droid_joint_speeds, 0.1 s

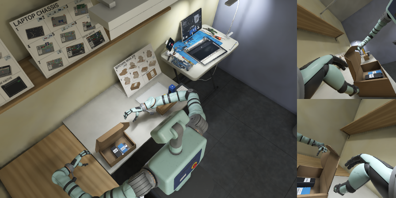R joints 55 59 -66 99 -12 23 93, 489 -64 176, -4 75 -66, 57 56 60, 57, tips 12 4 104, 17 74 105, 3 74 105. L joints 29 52 -7 66 163 -108 -30, 468 325 159, -17 -68 -72, -43 70 -56, 58, tips 12 -4 105, 18 -75 105, 4 -75 105. Torso joints 250. Base. Camera -202 456 1597, 41 -42 -81, -71 -71 1

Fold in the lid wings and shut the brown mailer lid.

[0.00, 0.00, 0.00, 0.01, 0.00, -0.01, 0.00, 0.28, 0.000, 0.000, 0.000, 0.000, 0.000, 0.000, 0.000, 0.000, 0.000, 0.29, -0.53, 0.42, -0.28, -0.40, -0.02, 0.47, 0.28, 0.000, 0.000, 0.000, 0.000, 0.000, 0.000, 0.000, 0.000, 0.000, 0.001, 0.000, 0.000, 0.00]
